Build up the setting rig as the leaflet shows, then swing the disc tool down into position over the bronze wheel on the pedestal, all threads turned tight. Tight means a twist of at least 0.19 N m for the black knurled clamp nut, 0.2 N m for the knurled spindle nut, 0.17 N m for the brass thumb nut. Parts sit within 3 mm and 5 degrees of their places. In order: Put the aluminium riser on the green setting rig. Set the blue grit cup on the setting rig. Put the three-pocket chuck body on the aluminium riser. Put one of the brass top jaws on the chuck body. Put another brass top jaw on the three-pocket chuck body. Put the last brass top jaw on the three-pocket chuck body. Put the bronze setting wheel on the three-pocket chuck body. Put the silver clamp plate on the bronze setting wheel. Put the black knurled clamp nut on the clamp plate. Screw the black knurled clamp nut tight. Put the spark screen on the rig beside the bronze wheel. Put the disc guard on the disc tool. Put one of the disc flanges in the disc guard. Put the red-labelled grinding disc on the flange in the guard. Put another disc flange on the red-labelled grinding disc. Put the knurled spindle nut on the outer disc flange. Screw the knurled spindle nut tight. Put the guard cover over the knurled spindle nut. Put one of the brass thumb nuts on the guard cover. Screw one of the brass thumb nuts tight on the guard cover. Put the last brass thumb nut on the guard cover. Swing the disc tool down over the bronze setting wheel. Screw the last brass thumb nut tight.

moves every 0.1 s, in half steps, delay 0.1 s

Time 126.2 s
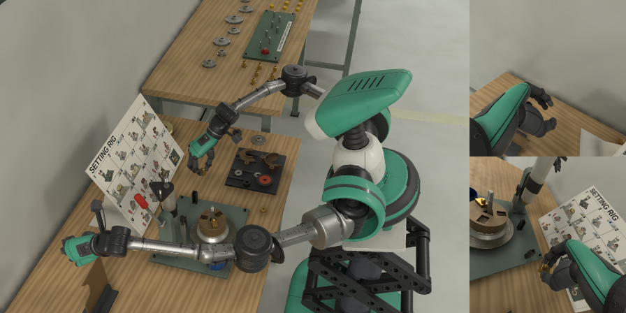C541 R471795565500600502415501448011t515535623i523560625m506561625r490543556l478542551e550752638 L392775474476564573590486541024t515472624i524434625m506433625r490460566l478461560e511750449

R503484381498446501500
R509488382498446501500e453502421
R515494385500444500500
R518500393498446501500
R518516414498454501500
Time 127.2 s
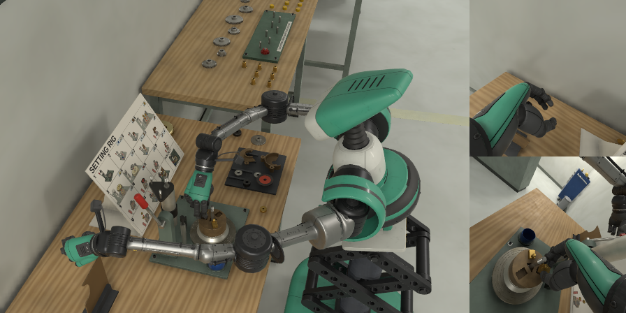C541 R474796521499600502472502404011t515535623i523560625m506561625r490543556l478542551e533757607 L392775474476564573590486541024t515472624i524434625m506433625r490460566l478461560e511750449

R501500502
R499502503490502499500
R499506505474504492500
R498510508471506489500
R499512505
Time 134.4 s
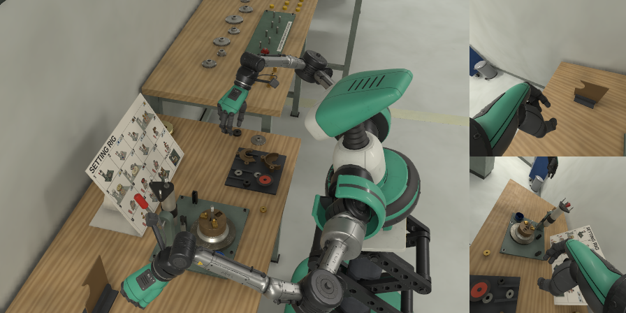C541 R500758586498600501435499424037t515521625i524573625m506573626r490540566l478539559e574745655 L448757419490593534581488557013t515473624i516433625m506457573r490459566l479461559e549748413

R527496572501514497500 L587470414479496487500t500495499i500505499m500500499r500500499l500500499
R516500544 L581472420479496487500t500506502i499494502m500500502r500501501l500500501
R507500517502504499500 L575474425480496489500t500504501i499496501r500500501l500500501
L565476436482496489500
L553482447486498492500
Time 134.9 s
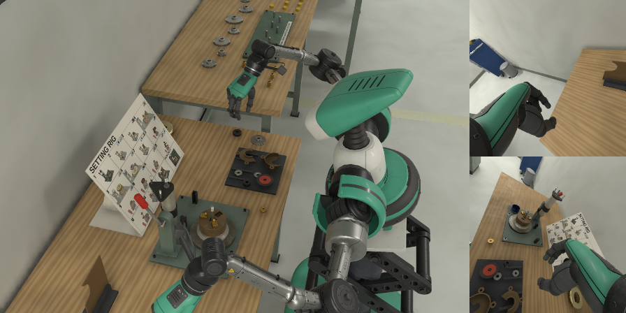C541 R505757598499600501429500429037t515521625i524573625m506573626r490540566l478539559e582747658 L467751401498598518578490562012t515472624i516434625m506457574r490460565l479461559e556751411

L532488471
L515494489496500498500
hold
hold
hold
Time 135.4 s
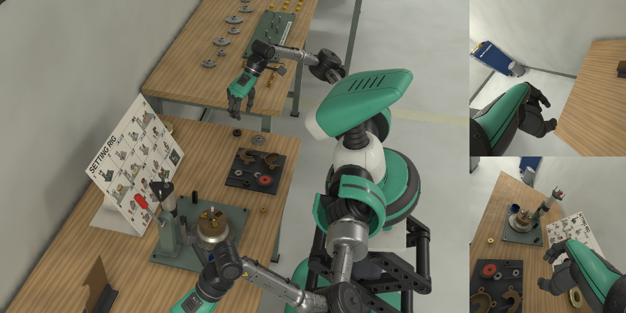C541 R505757598500600501429501429037t515521625i524573625m506573626r490540566l478539559e581747658 L474749394501599512577491563014t515474624i515433625m506457574r490459566l479461560e558752410

hold
hold
B499502497
B497507491
L499500498 B495512482
B493517474
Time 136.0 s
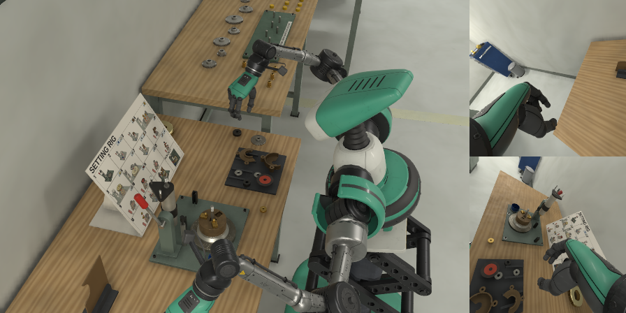C541 R506757598500600501428500431037t515521625i524573625m506573626r490540566l478539559e583747657 L472748395502599512578491562014t515474624i515433625m506457574r490459566l479461560e557752410

B490522467
B488527460
B487532453
B486536447
B484540441
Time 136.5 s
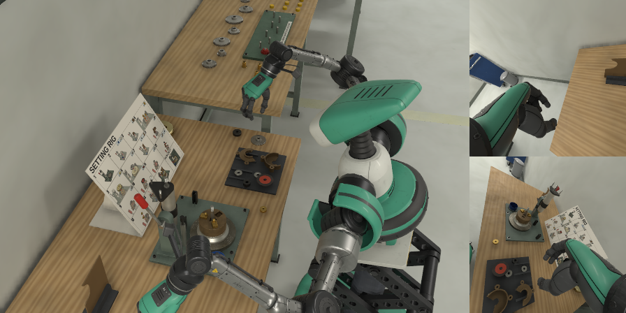C541 R520757597500600501418500443037t515521625i524573625m506573626r490540566l478539559e605747643 L455748401503599511587491549014t515474624i515433625m506457574r490459566l479461560e540752403

B483543436
B482547431
B481549427
B481552424
B480553422
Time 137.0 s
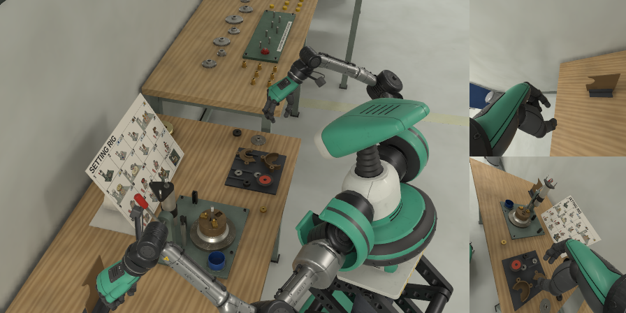C541 R538757593500600501408501462037t515521625i524573625m506573626r490540566l478539559e629747622 L432749415506599510595491529014t515474624i515433625m506457574r490459566l479461560e519752399

B480555420
B479555419
B479556418
B479555419
B480554421
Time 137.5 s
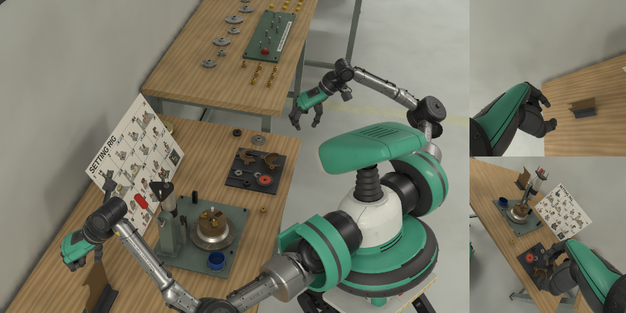C541 R560757581500600501401500489037t515521625i524573625m506573626r490540566l478539559e655747584 L409749440509599508600491502014t515474624i515433625m506457574r490459566l479461560e488752401

B481552423
B481550426
B482548429
B482545434
B484542438
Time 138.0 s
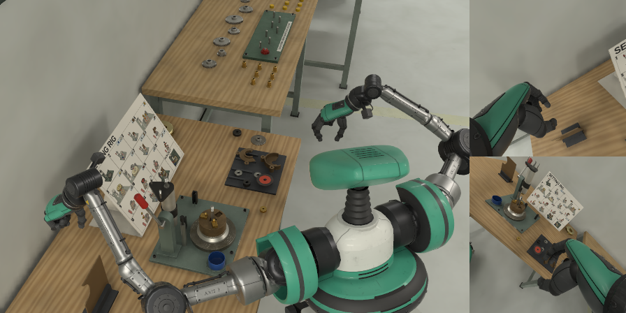C541 R578757564501600501402501517037t515521625i524573625m506573626r490540566l478539559e671747536 L393749471511599506596491473014t515474624i515433625m506457574r490459566l479461560e454752413

B485537445
B487533450
B488529457
B490525463
B491519471
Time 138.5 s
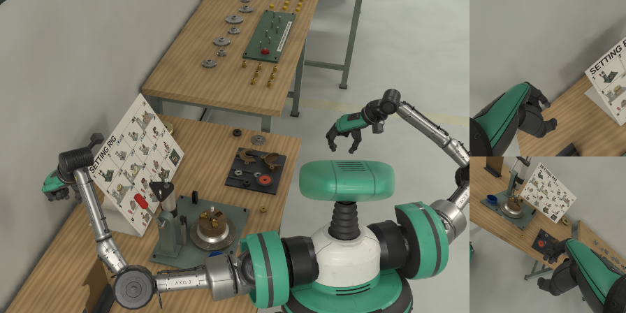C541 R585757552501600501405501533037t515521625i524573625m506573626r490540566l478539559e673747512 L388749490511599504591491459014t515474624i515433625m506457574r490459566l479461560e441752422

B494514479
B496509487
hold
hold
hold
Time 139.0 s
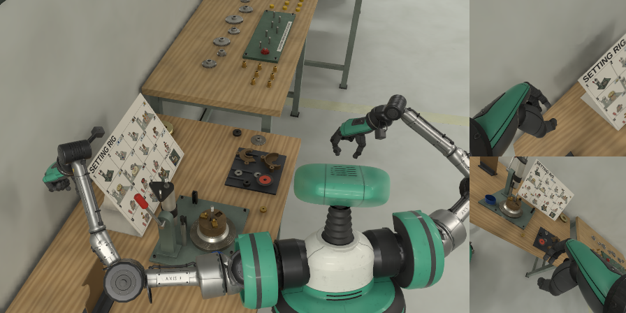C541 R587757548501600501407501538037t515521625i524573625m506573626r490540566l478539559e672747501 L387749497512599503588491454014t515474624i515433625m506457574r490459566l479461560e435752426

hold
hold
hold
R500506500e497516506 L500506500
R501522502e490550519 L500522504e500514500
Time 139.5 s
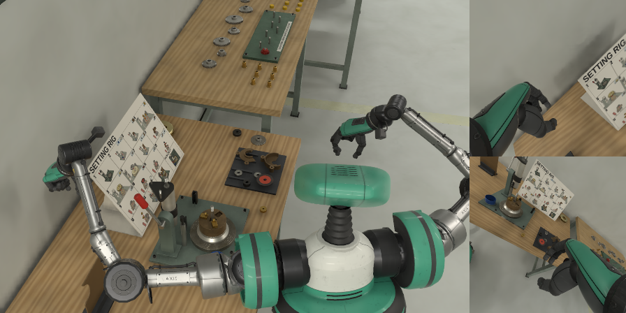C541 R587757548501600501407500538037t515521625i524573625m506573626r490540566l478539559e672747501 L387749496511599503588491454014t515474624i515433625m506457574r490459566l479461560e435752426

R500544504497500499500e486582529 L501542506497500499500e501528497
R501554506e487592530 L499554505e501534495
R500552504e487588530 L499552503e503536494
R501546502e486586531 L500548500e502540496
R500538500e486578531 L502538499e503538501
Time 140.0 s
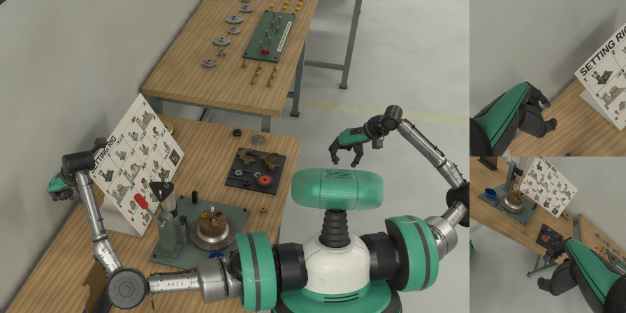C541 R587770549501600500407501537037t515521625i524573625m506573626r490540566l478539559e669769508 L387761497512599502588491454014t515474624i515433625m506457574r490459566l479461560e436760425

R502536499e484580532 L501536497e503536498
R501530495500500500500e480578537 L500532496e505532497
R501516495501500502500e476568539 L501518493502500499500e506526499
R501500495503500501500e481538527 L501502493e505508497
L501494495503500501500e503498494
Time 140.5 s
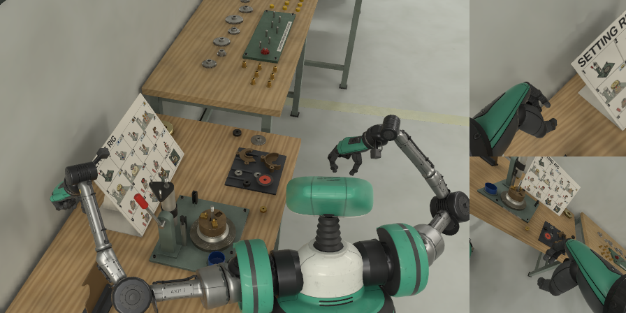C541 R587776549500600500407500538037t515521625i524573625m506573626r490540566l478539559e665784515 L387768497512599502588491454014t515474624i515433625m506457574r490459566l479461560e437767425

hold
hold
hold
L481526523497494490500
L463546540492486482500
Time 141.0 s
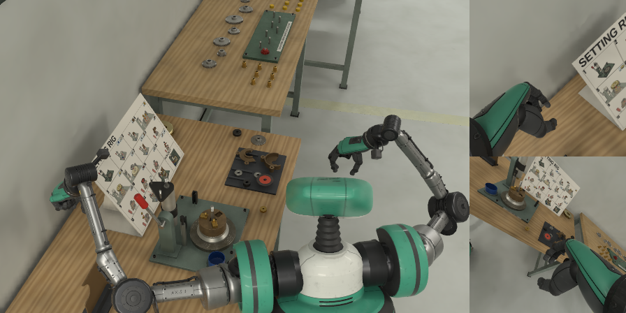C541 R587775548501600501407500538037t515521625i524573625m506573626r490540566l478539559e664785516 L386768497513599503589490455014t515474624i515433625m506457574r490459566l479461560e436767425

L449564552492480477500
L450566554492478477500
L455566558491478475500
L465562564491480475500
L478558570507484475500
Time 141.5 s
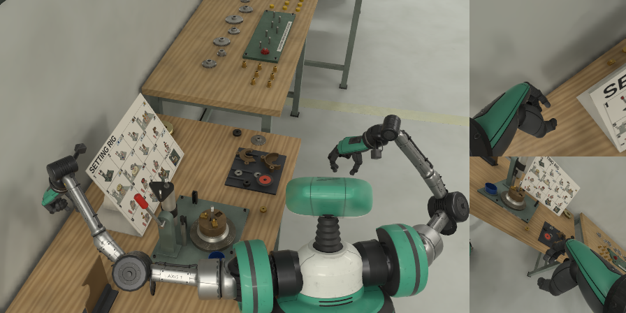C541 R587775548501600501407500538037t515521625i524573625m506573626r490540566l478539559e664785517 L376782509532595501591469471014t515474624i515433625m506457574r490459566l479461560e433774449

L489552570525490479500
L499546572536492482500
L508544574539494484500
L512542578540496489500
L513540575537498493500e497534483
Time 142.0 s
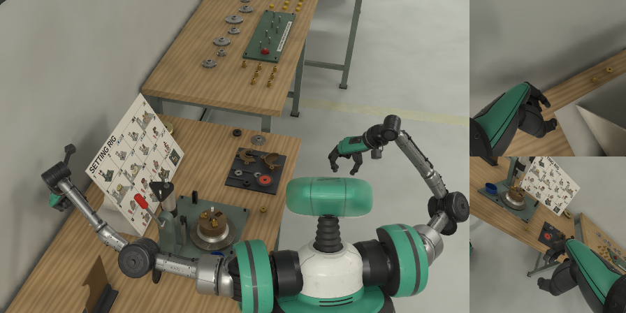C541 R587775548501600501407500538037t515521625i524573625m506573626r490540566l478539559e664785516 L376796531548583527586461468014t515474624i515433625m506457574r490459566l479461560e435780461

L511534567532498496500e498528485
L509528552526498497500
L503516530518500499500
hold
hold
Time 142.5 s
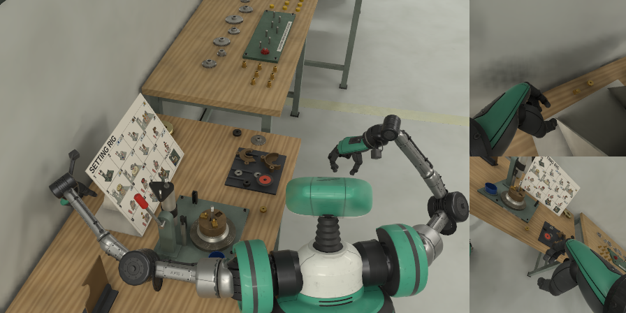C541 R587775548501600501407500538037t515521625i524573625m506573626r490540566l478539559e664786517 L378802542550576542585465461014t515474624i515433625m506457574r490459566l479461560e435785460

hold
hold
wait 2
L501500502
hold
hold
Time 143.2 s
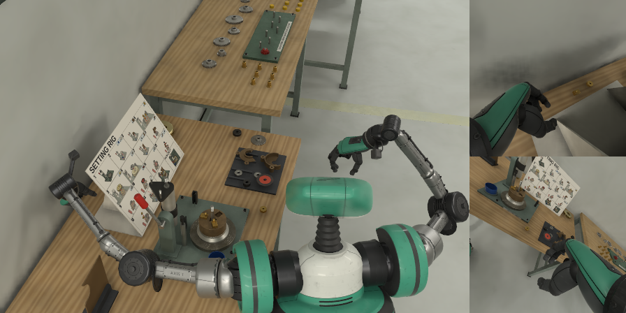C541 R587775548501600501407500538037t515521625i524573625m506573626r490540566l478539559e664786517 L378802543550576542585466461014t515474624i515433625m506457574r490459566l479461560e435785459

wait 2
Le499492494
Le496484489
L502498499e495478482
Le496482484
Le496482489
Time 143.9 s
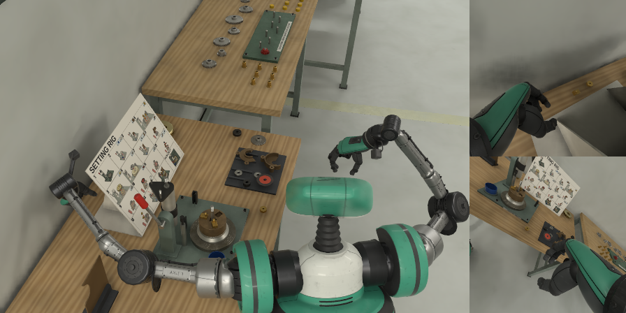C541 R587775548501600501407500538037t515521625i524573625m506573626r490540566l478539559e664785516 L378802543550576542585466461014t515474624i515433625m506457574r490459566l479461560e434783457

L500498500e496482493
Le496480493
hold
Le498484492
hold
